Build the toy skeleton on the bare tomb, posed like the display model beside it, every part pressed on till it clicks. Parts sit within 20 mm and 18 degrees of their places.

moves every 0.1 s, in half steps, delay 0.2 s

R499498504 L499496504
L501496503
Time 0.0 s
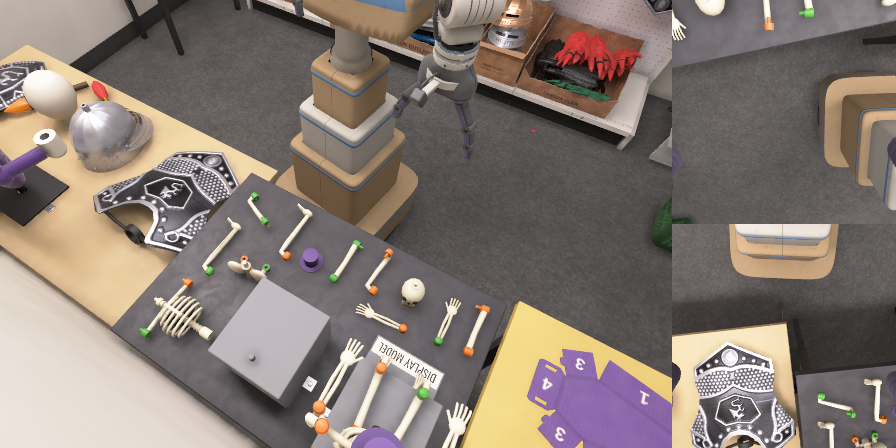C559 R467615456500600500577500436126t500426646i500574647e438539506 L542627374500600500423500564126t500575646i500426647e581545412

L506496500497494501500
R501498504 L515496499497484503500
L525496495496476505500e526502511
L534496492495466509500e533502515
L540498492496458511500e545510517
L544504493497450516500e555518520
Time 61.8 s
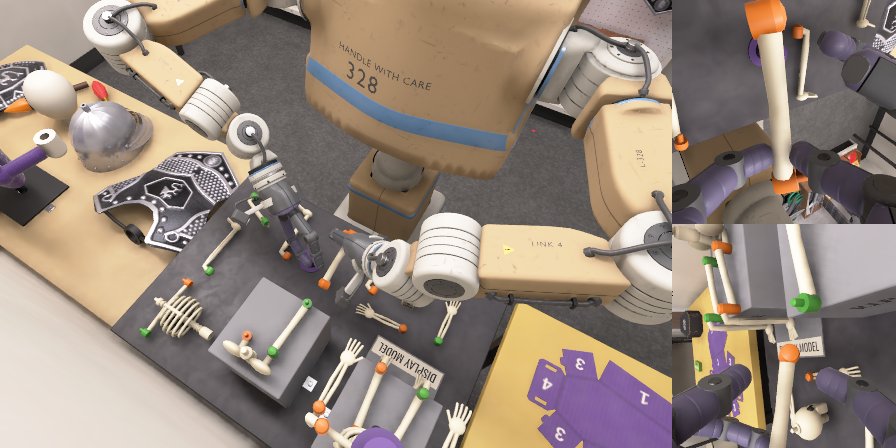C559 R489656326545558432459581542041t500471646i500528647e411602403 L505657333470577556424445535008t500511646i500486646e581590294

R509514490501504492500
R516528482504508489500t500505500i500495500
R520528477503506490500t500505500i500495500
R518518478t500505500i500495500
R514512483t500505500i500495500
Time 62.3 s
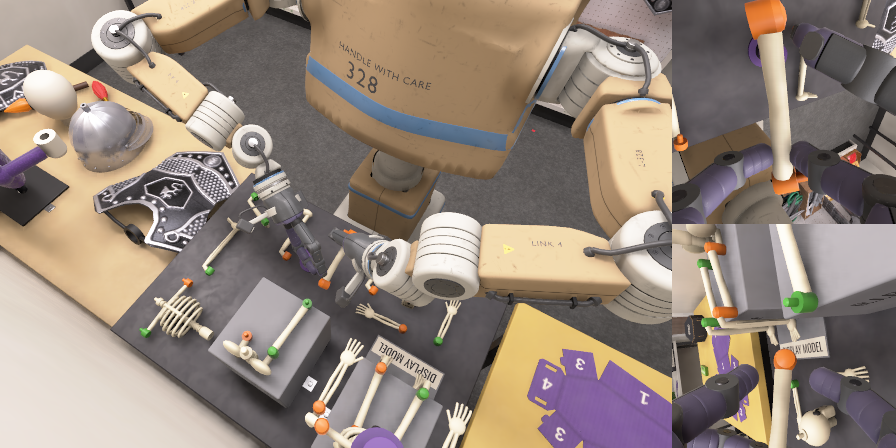C559 R492661323546556431466583544031t500476646i500524647e413606402 L505657333470577556424445535008t500511646i500486646e581590294

R510508489t500505500i500495500
R508504494t500505500i500495500
Rt500505500i500495500
Rt500505500i500495500
Rt500501500i500499500
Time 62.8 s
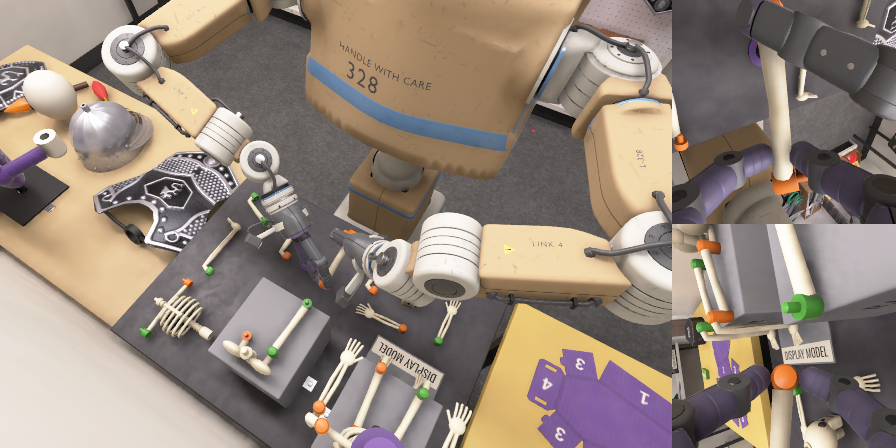C559 R495664319547555431467583544016t500484646i500517647e416610398 L505657333470577556424445535008t500511646i500486646e581590294

Rt500504498i500492497
Rt500509496i500485493
Rt500513494i500480491 Lt500496498i500505498
Lt500499499i500502499
Lt500501500i500499500
Lt500503500i500497500
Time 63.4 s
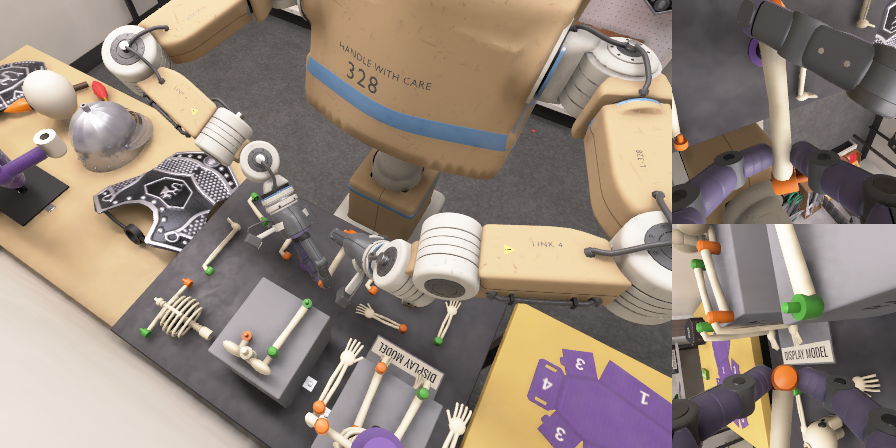C559 R494664319547555431467583544011t500486646i500514646e416610398 L505657333470577556424445535008t500511646i500486646e581590294

Ri500481492 Lt500505500i500495500
Lt500511500i500491500
Lt500509500i500494500
Lt500505500i500497501
L502496501
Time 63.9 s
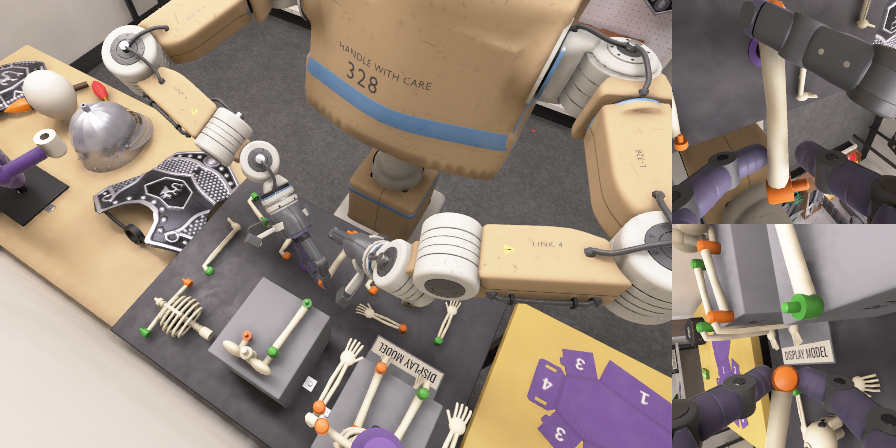C559 R495664319547555431467583544011t500487645i500514646e416610398 L505657333470577556424445535019t500517646i500481646e581590294

L507484492
L512472483500498500500
L517468472503490499500
R501496503499498502500 L522470465506480496500
R506488502500494506500 L525480462507466492500
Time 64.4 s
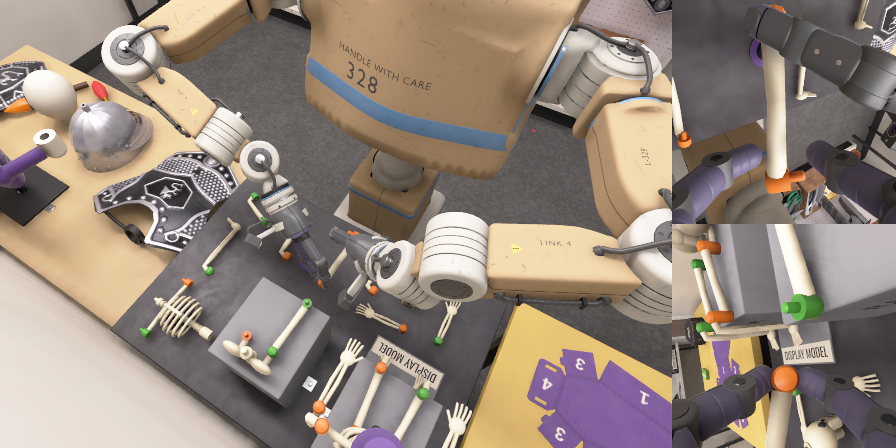C559 R494664319547555431467583544011t500487645i500514646e416610398 L506654331470577556424445534027t500522646i500478647e583589293

R509478499500490513500 L527490462510454489500
R510470495501486521500 L529494461514448490500
R504468493503484530500e525426456 L529496461516446490500
R490470486504484539500 L531496462516444488500
R475474479506486546500 L531494464518444491500
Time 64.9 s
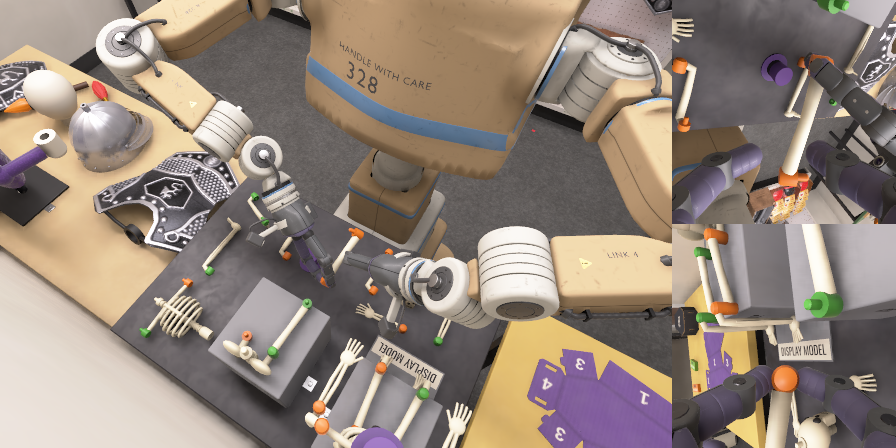C559 R496660318546560435456580542011t500487645i500514646e417603394 L513650320457575550413450501027t500522646i500478647e598590292

R457474469506488552500 L532494466520444492500
R445478461507492557500 L535492469520446492500e562502516
R435484454509496557500 L535490469521446494500
R428490451511498556500 L535490471522446497500
R428494451513500550500 L536490472524446497500
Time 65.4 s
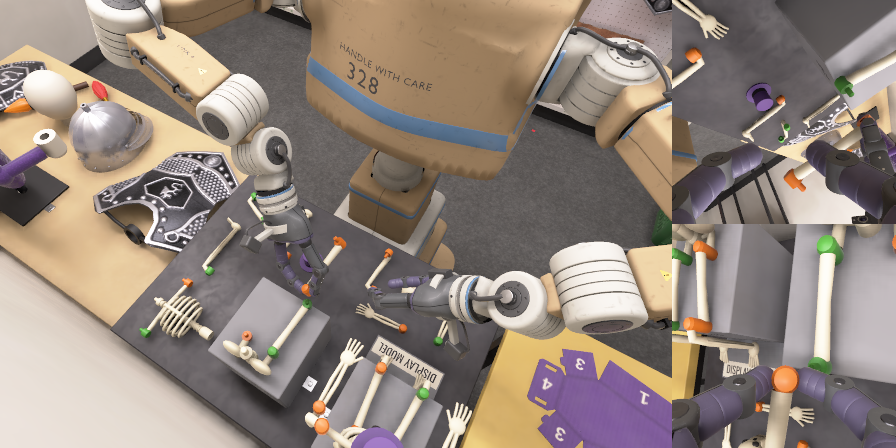C559 R486654311522579443421549537011t500487645i500514646e429581382 L521649308441573535423463448027t500522646i500478647e617593296

R432500457515500545500 L538488474524446497500
R442506464514500536500 L539488477523446499500
R454510474508500526500 L538488479525446502500
R471518486506500515500 L537488483525450502500
R485524495504500508500 L535486484522456503500
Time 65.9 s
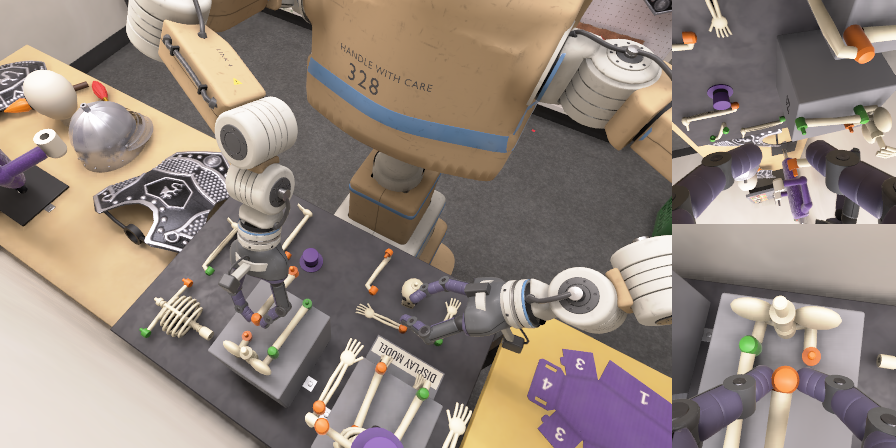C559 R467654298486587454408506539011t500487645i500514646e448573372 L531647300429568516461480410027t500522646i500478647e634595304

R494518500 L530488486518462504500
L524490491516470503500
L513492498510484503500
hold
hold
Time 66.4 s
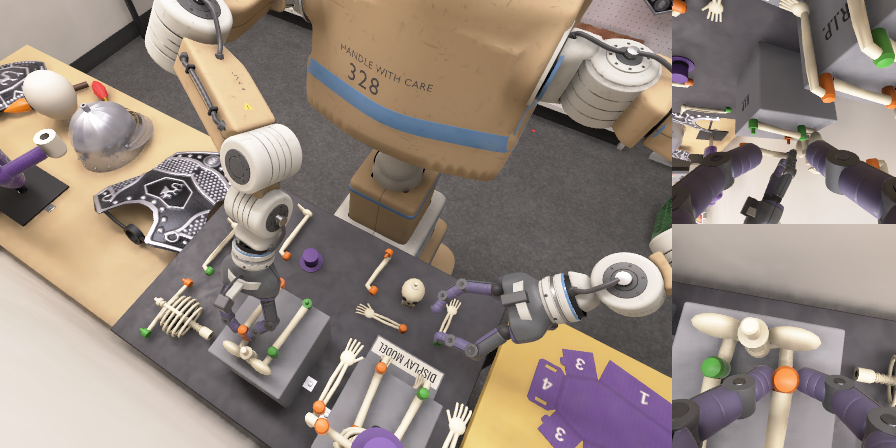C559 R463659296480588457408498539011t500487645i500514646e452576370 L540644294424565500499499400027t500522646i500478647e646595313

L499498502
hold
hold
hold
R498496506 L496496505
hold
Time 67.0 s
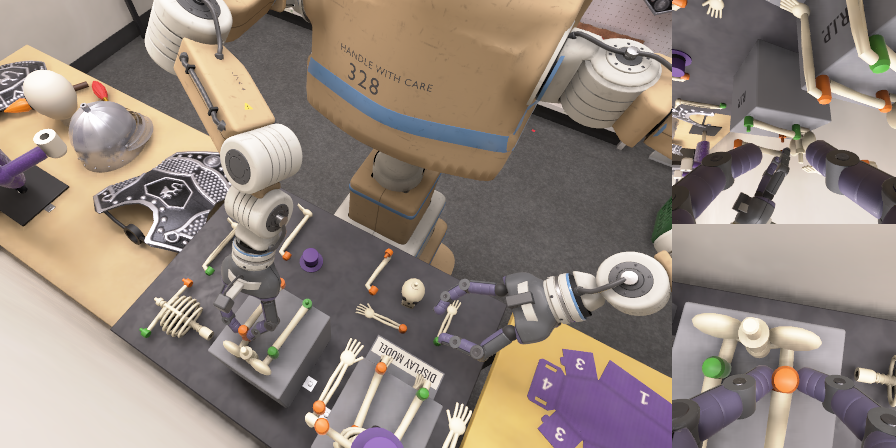C559 R463659296480588456408498539011t500487645i500514646e452576370 L541644294423564499501500400027t500522646i500478647e647595314

hold
R499498504
hold
R499502504499494502500
R496508505501486503500
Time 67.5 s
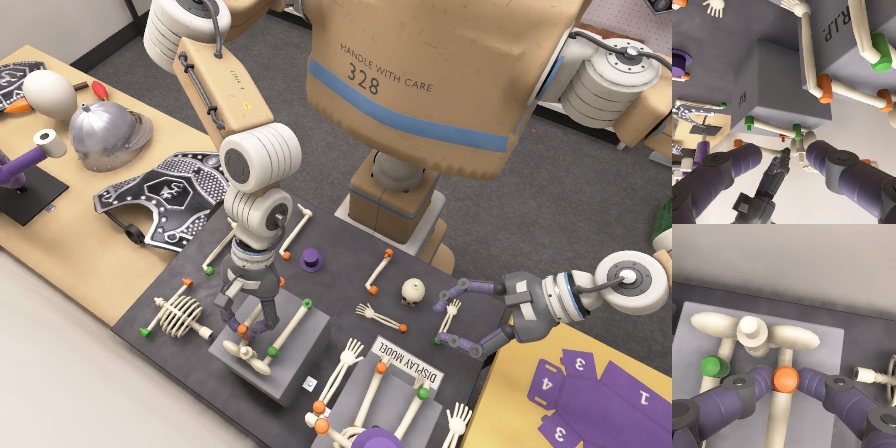C559 R463659296480588456408498539011t500487645i500514646e452576370 L541644294423564499501500400027t500522646i500478647e647595314

R496512505503486503500
R496514505
R499510504500498500500
L501498503
R499498504
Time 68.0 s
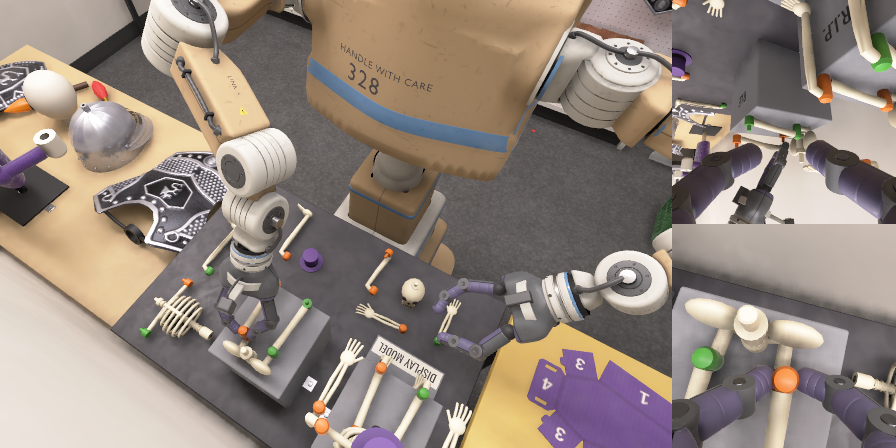C559 R462662296481588456405496532011t500487645i500514646e451577370 L541644294423564499501500400027t500522646i500478647e647595314

hold
hold
R499500504
R499502504
R497504503
R499504504
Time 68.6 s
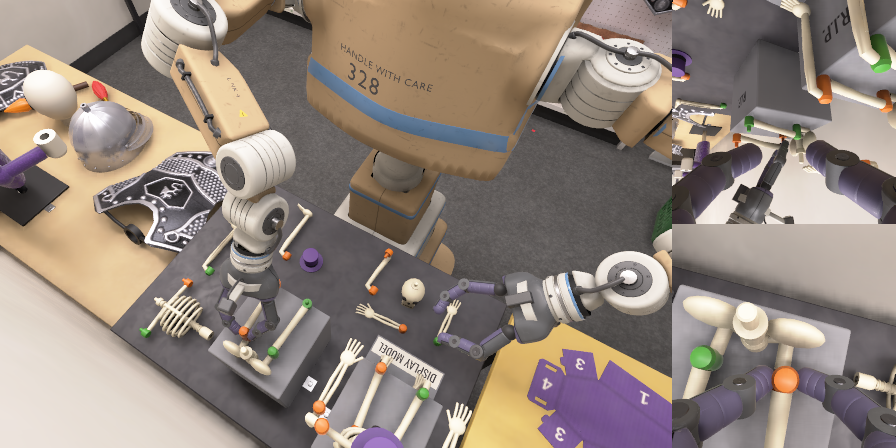C559 R462663296482588456405496532011t500487645i500514646e451578370 L541644294423564499501500400027t500522646i500478647e647595314

R499504504
R499506504
R499508504
R499508504
hold
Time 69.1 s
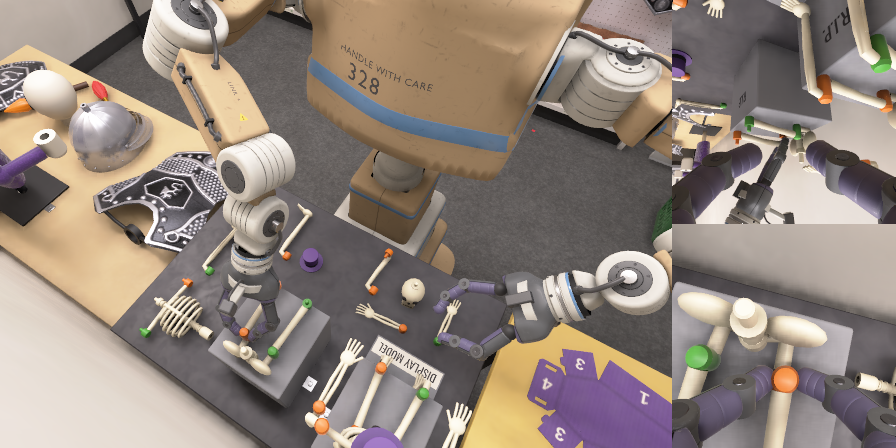C559 R462665296482588456405496532010t500487645i500514646e450579370 L541644294423564499501500400027t500522646i500478647e647595314

L499496504
R499498504
hold
hold
hold
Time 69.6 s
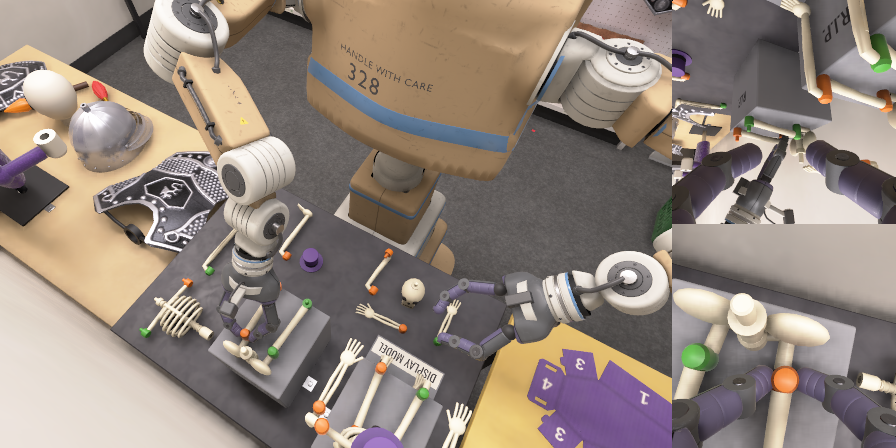C559 R462666296482588456405496532010t500487645i500514646e450580370 L541644294423564499501500400027t500522646i500478647e647595314

Rt500506498i500491497
Rt500499500i500499500
Rt500498500i500502500
Rt500496500i500504500
Rt500493500i500507500
Rt500492500i500507500
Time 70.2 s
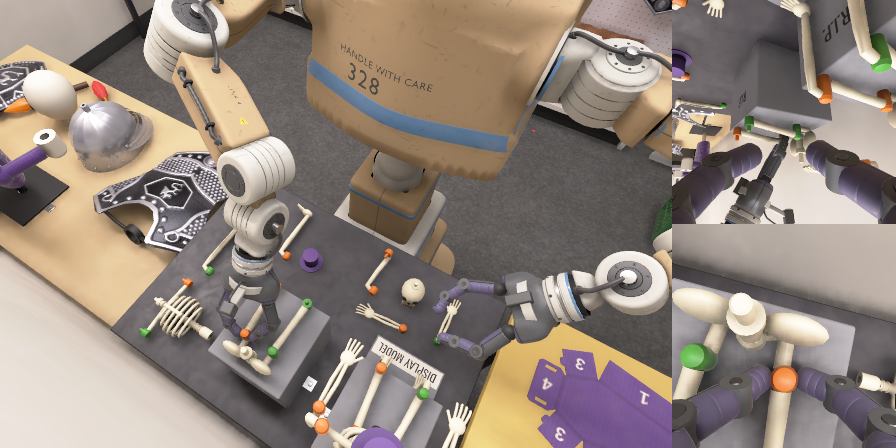C559 R462666296482588456405496532014t500484646i500515646e450580370 L541644294423564499501500400027t500522646i500478647e647595314

Rt500495500
hold
R502490507
R504476514
R502468513503494499500
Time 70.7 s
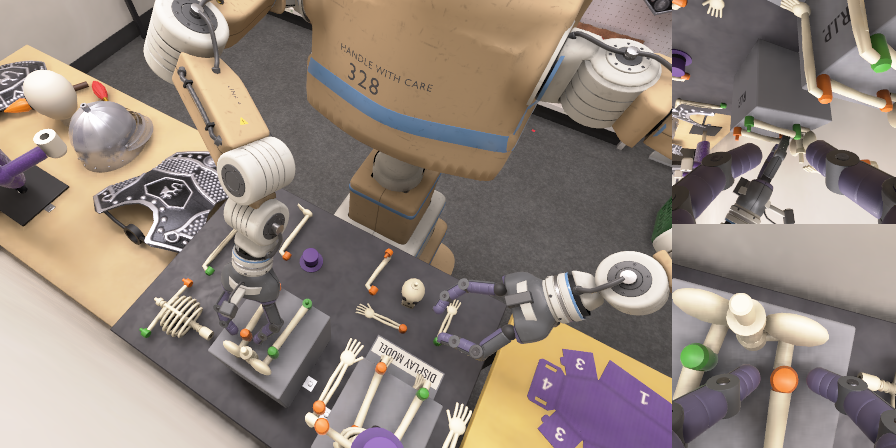C559 R462666296482588456405496532029t500477646i500522646e451580370 L541644294423564499501500400027t500522646i500478647e647595314

R500470506506486496500
R498474499508482494500
R493476496509482492500
R495482496504486493500
R497492501501494496500
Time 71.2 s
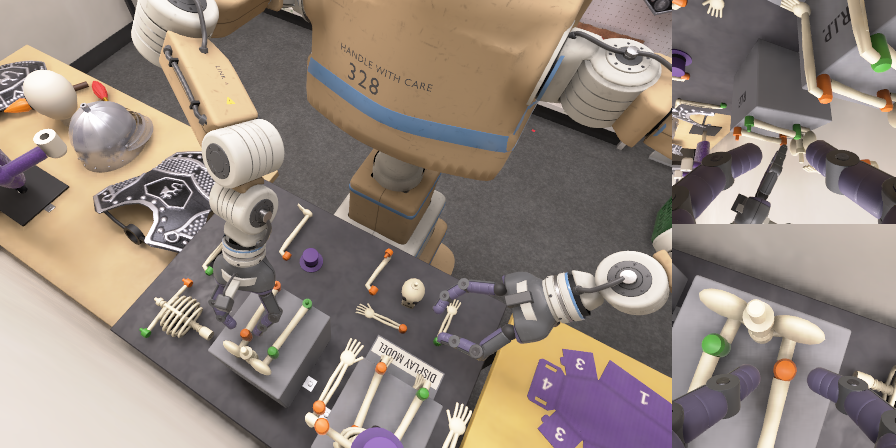C559 R463659297489590459402498521029t500477646i500523646e448575372 L541644294423564499501500400027t500522646i500478647e647595314

hold
R499498504
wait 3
R499498504
hold
R499498504
hold
hold
R499500504t500504500i500496500
hold
